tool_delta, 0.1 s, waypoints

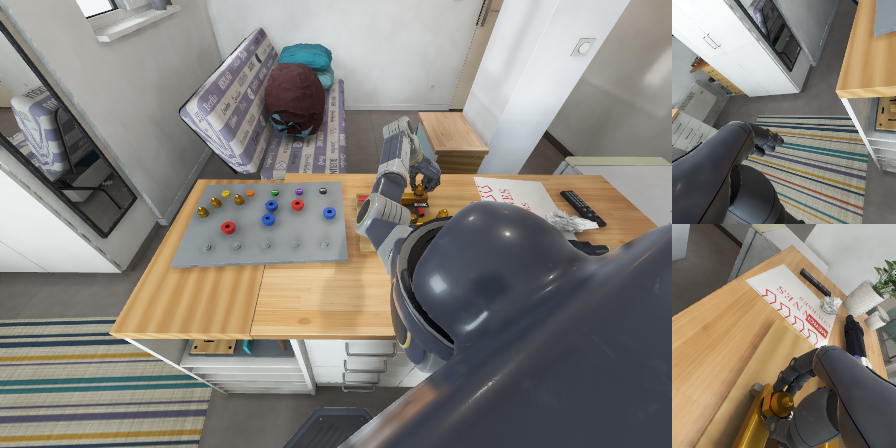R 285 560 668, 0 100 0, 100 0 1, 24, tips 15 27 125, 24 66 125, 6 66 125, -10 43 56, -22 42 51. L -508 484 -37, 0 100 0, 71 0 -71, 96, tips 15 12 123, 21 -106 124, 4 -106 125, -13 -107 122, -28 -104 102. Base. Head -45 48. Camera 1549, 0 74 67, 100 0 0

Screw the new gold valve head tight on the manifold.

R500501500500500480501t500499500i500501500m500501499r500500500l500500499 L500500500500500500500 B500500500 E504499
